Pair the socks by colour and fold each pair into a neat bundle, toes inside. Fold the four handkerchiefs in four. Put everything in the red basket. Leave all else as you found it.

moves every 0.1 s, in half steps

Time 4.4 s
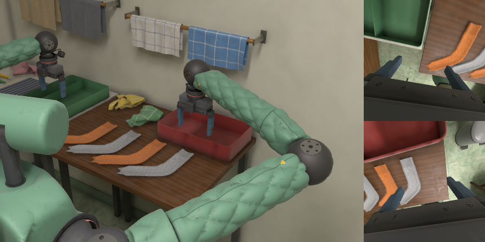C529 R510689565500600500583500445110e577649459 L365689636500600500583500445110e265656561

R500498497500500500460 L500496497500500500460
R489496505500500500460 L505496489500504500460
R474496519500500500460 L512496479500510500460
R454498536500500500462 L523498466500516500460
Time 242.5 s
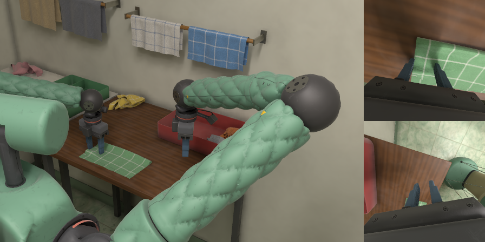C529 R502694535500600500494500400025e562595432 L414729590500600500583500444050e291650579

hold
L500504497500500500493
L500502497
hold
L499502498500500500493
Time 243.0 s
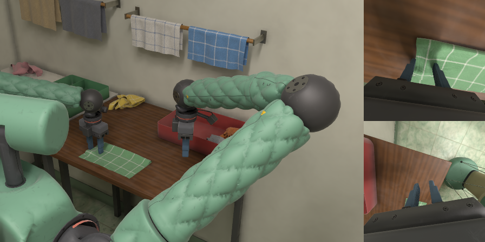C529 R502694535500600500494500400025e562596432 L414729590500600500583500444044e291650579

hold
L500502497500500500493
hold
L500502497500500500493
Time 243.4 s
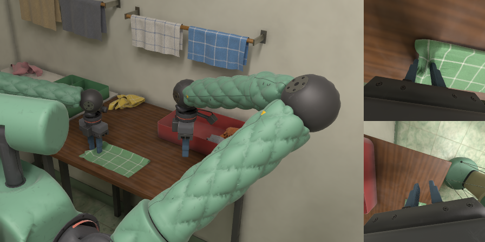C529 R502694535500600500494500400025e562596432 L414728590500600501583500444024e290650579

hold
L500504497500500500493
hold
L500502497500500500493
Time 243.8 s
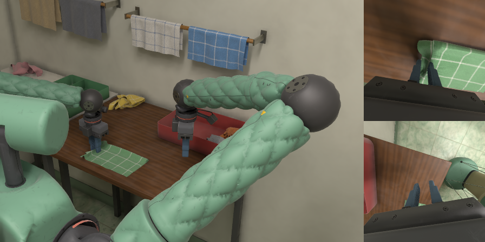C529 R502694535500600500494500400025e562595432 L414729590500600501583501444018e290650579

hold
L500502497500500500495
hold
L498504497500500500496
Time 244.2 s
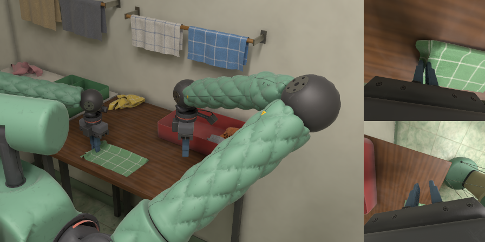C529 R502694535500600500494500400025e562596432 L414728590500600501583501444005e291650579

hold
L499502498500500500497
L500502497
hold
hold
hold
L500502497500500500504
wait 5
L500494497501500502500
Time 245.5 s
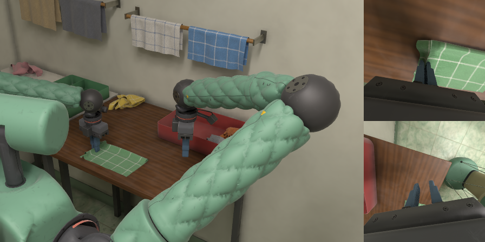C529 R502694535500600500494500400025e562596432 L414728590500600501583501444004e290650579

L500486497502500503500
L504474495505500506500
L507464493506500508500
L510462490506500508500
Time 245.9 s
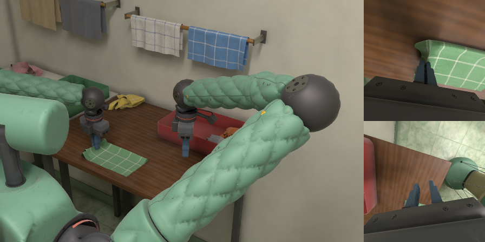C529 R502694535500600500494500400025e562595432 L415724589496600503583505445004e293648580

L510464490506500508500
L512468489507500510500
L515468487508500514500e551462515
L520470483508500514500e556460516
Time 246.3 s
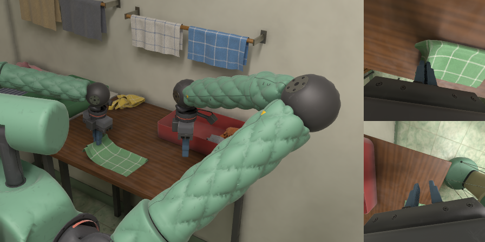C529 R502694535500600500494500400025e562595432 L417718588489599508582514445004e299642581

L524472482509500513500e561460515
L523478481509500513500
L526482481509500513500
L526488481509500513500
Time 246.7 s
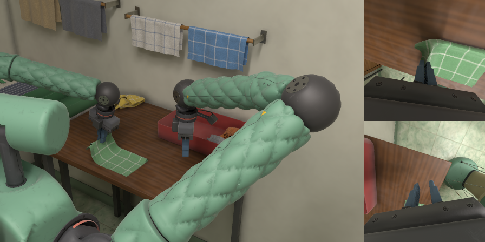C529 R502694535500600500494500400025e562595432 L422714584480597514581525446004e310634584

L528492480511500515500
L526492478509500516500
L528492477509500516500
L528494480509500513500
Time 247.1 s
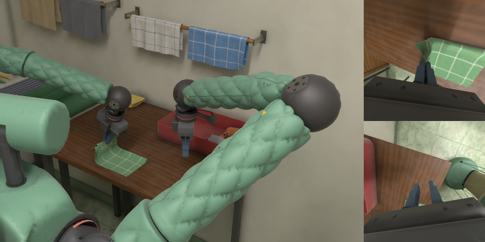C529 R502694535500600500494500400025e562595432 L428713580469593521577537448004e324628586

L528494480509500513500e579474507
L528496480509500513500
L526500478509500513500
L525506480508500511500
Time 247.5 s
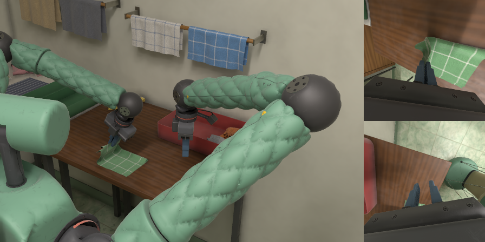C529 R502694535500600500494500400025e562595432 L433713577461588527573547451004e338623587

L526510481508500511500
L524514482508500511500
L524516482508500511500
L524516482508500511500
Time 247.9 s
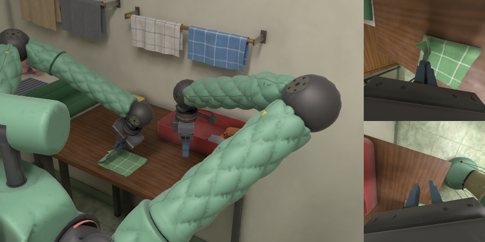C529 R502694535500600500494500400025e562595432 L439716573454583531569556454004e352621588

L522516482508500511500
L520518483508500511500e576500499
L519518486508500511500
L516516488507500510500
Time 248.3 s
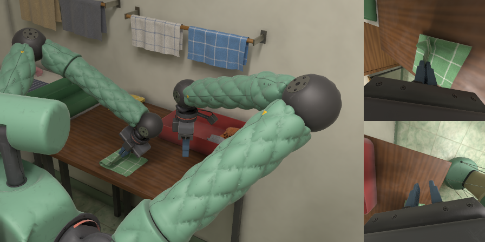C529 R502694535500600500494500400025e562595432 L443720570447577536564564458004e366620587

L510512490505500506500
L504504495502500503500
L500498497501500502500
hold
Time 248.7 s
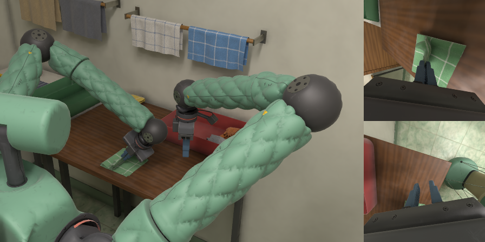C529 R502694535500600500494500400025e562595432 L445722569444574538562567459004e372620587

hold
hold
hold
L497498500
hold
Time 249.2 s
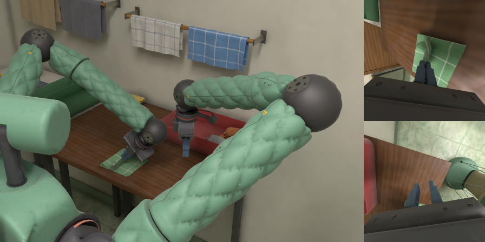C529 R502694535500600500494500400025e562595432 L445722569444574538562567459004e372620587

L497498500
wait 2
L502502496
L506504495
L510506493
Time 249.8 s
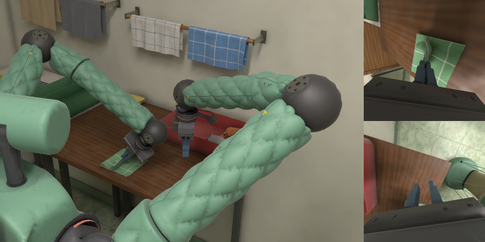C529 R502694535500600500494500400025e562595432 L445723569444574538562567459004e373621587

L509506491
L507506493
L507504493
L504502495
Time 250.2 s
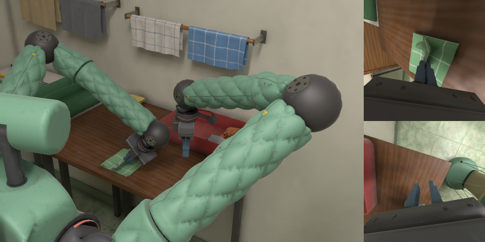C529 R502694535500600500494500400025e562595432 L447724568444574538562567459004e375622587

hold
hold
hold
L496494501500500500540
L494492502500500500540
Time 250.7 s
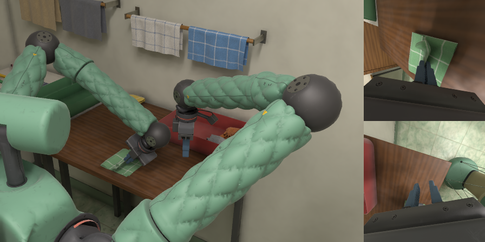C529 R502694535500600500494500400025e562595432 L448724568444574538562567459004e375622587

L491488504500500500540
L489486505500500500536
L487484507
L487486507
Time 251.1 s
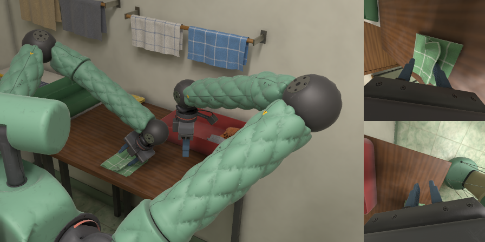C529 R502694535500600500494500400025e562595432 L446722569444574538562567459050e372621587

L489488505
L491490504
hold
hold
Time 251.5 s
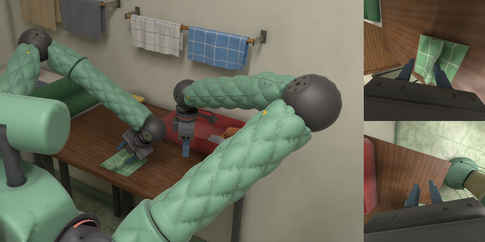C529 R502694535500600500494500400025e562595432 L444720570444574538562567459050e370620587

hold
hold
R505496496 L499498498496500495500
R513494493 L499498498492500489500
R523492488 L499500498489500481500
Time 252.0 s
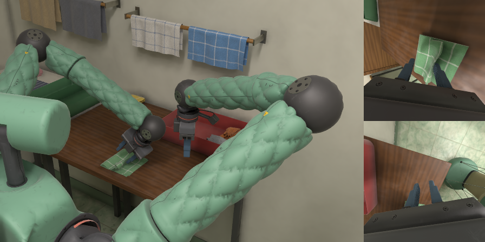C529 R503694535500600500494500400025e562595431 L444721570446576536563565458050e367621588

R529490486 L499502498486500478500e448520510
R533490484 L500502497484500475500
R535490484 L500502497482500476500
R535490484 L500502497482500476500
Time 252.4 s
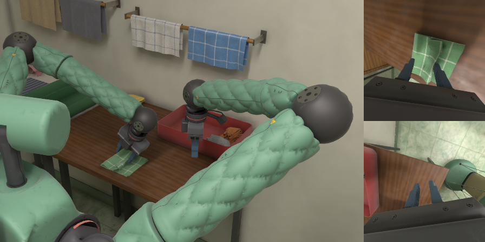C529 R510692532500600500494500400025e566598425 L444721570461588526573547451050e354625590

R537490483e526528481 L500502497484500475500
R539488482e535544480 L500504497483500473500
R542488482e534542478 L502504496483500473500
R542488482e522528479 L502508496482500476500
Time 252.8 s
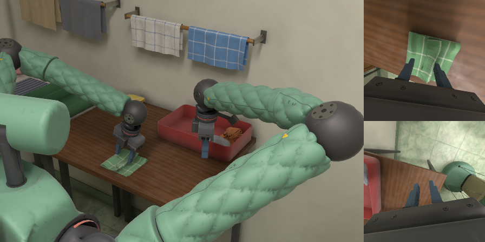C529 R518691529500600500494500400025e572604418 L445723569478596515580527447050e340632591

R539488482e515518479 L503506498484500475500
R534492483e512516482 L500512497485500476500
R527494483 L500512497486500478500
R519496486 L500512497488500484500
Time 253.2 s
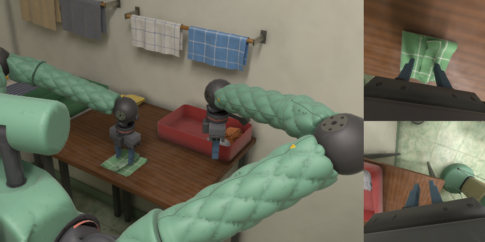C529 R525689526499600500494500400025e574607411 L445725569493600506583509445050e328639591

R513498491 L500512497492500489500
R506498495 L500508497
hold
hold
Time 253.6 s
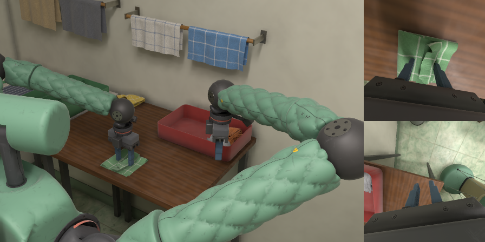C529 R528689524500600500494500400025e575608410 L445727569500600501583501445050e325643591

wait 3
R496498498
hold
hold
R499496498
hold
hold
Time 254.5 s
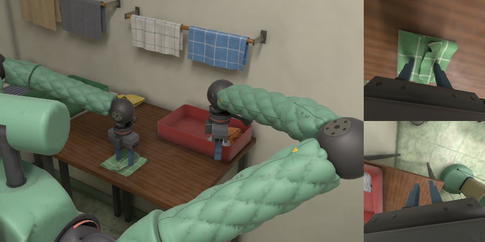C529 R527689524500600500494500400025e575608410 L445727569500600501583501445050e325642591

L504498495
L508498494
L515498489
L517496485
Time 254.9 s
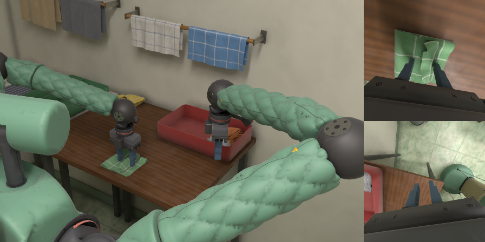C529 R527689524500600500494500400025e575608410 L447727568500600501583501445050e327642592

L518496484e532496507
L519498486e529492506
L519498486
L518498484
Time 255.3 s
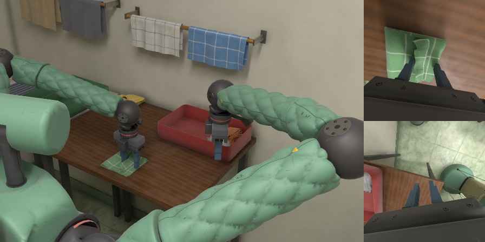C529 R527689524500600500494500400025e575608410 L452727565499600501583501445050e332640593

L518496484
L519498486
L519498486
L518498484
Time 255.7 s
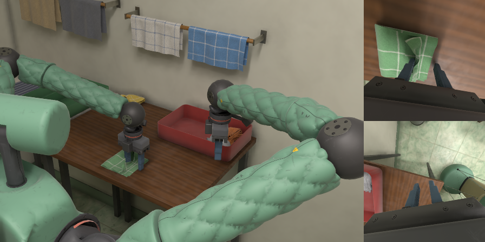C529 R527689524500600500494500400025e575608410 L456727562499600501583501445050e338640593

L517496485
L519498486
L519498486
L519498486
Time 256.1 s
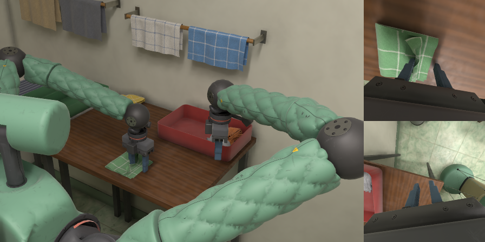C529 R527689524500600500494500400025e575608410 L460727559499600501583501445050e343639594

L517496485e527496503
L518496484
L518496484
L518496487
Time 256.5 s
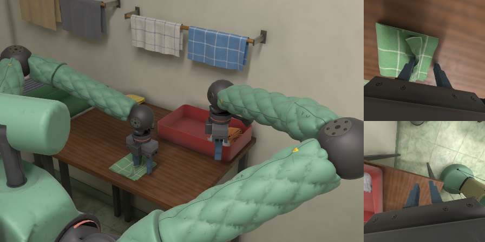C529 R527689524500600500494500400025e575607410 L464727557499600501583501445050e348638594

L515496489
L509496491
L504498495
hold
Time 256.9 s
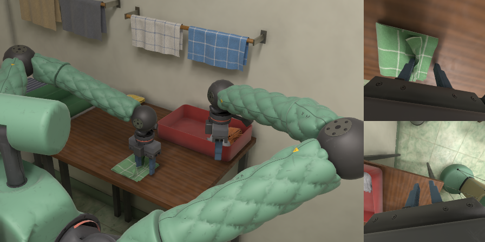C529 R527689524500600500494500400025e575607410 L466727555499600501583501445050e351638594

hold
hold
L494482505
L488468511
L484462519499500498500
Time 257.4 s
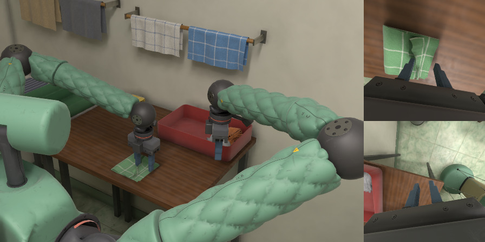C529 R527689524500600500494500400025e575607410 L465723557500600501583501445050e349637594

L484468522498500497500e469498498
L482474526496500495500e466502497
L483478527496500495500
L490486520
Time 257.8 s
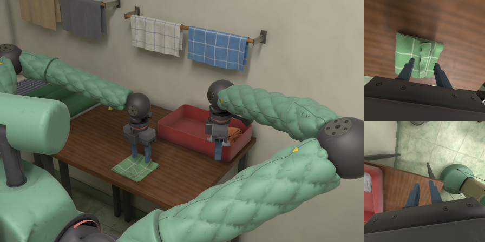C529 R527689524500600500494500400025e575607410 L461718562503600498583497445050e341636593

L496492508
hold
hold
hold
L496498508500500500460
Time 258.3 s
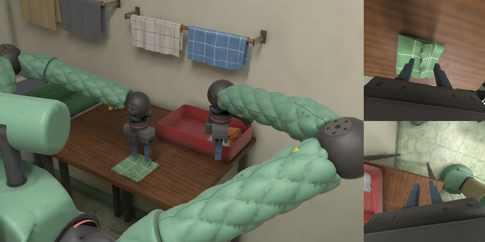C529 R527689524500600500494500400025e575607410 L461718563503600498583497445050e340637593

L492498520500500500460
L488500531500500500460
L487500537500500500469
L487502534
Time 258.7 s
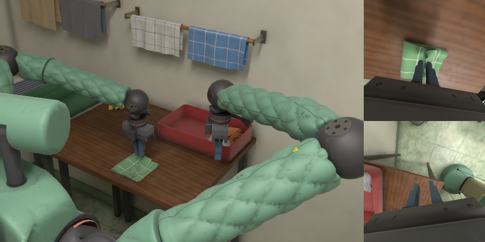C529 R527689524500600500494500400025e575607410 L460718569503600498583497445009e337638593

L492504526
L495508516
L497514510
L499524506
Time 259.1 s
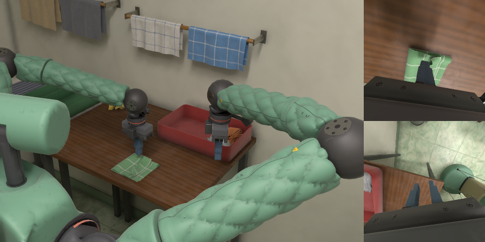C529 R527689524500600500494500400025e575607410 L459721573503600498583497445000e335640593

L500532503e512514506
L498530501
L500522500
L499510498
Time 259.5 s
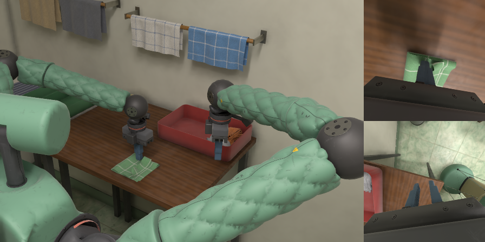C529 R527689524500600500494500400025e575608410 L459727574503600498583497445000e336642594

L499502498
L499498498
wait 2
L499498498
L499500498
hold
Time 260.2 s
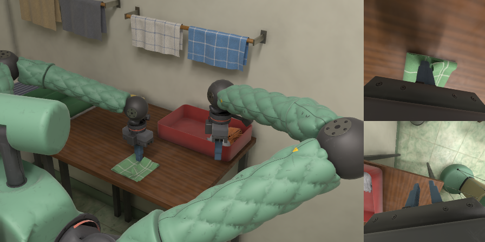C529 R527689524500600500494500400025e575608410 L459728574503600498583497445000e336643594

hold
L499498498
L499500498
hold
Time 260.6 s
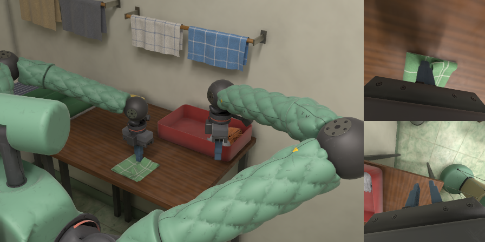C529 R527689524500600500494500400025e575608410 L459728574503600498583497445000e336643594

hold
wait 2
L509498491502500499540
L518498487502500499540
L524498482500500500540
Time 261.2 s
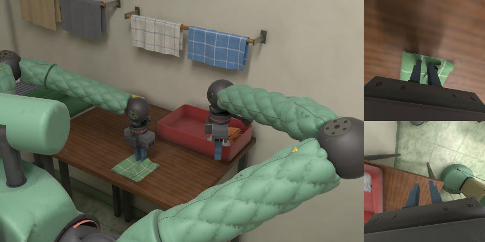C529 R527689524500600500494500400025e575607410 L461728572503600499583497445027e338643594

L524498482500500500540
L522498482500500500540
L522500482500500500539
L521500485
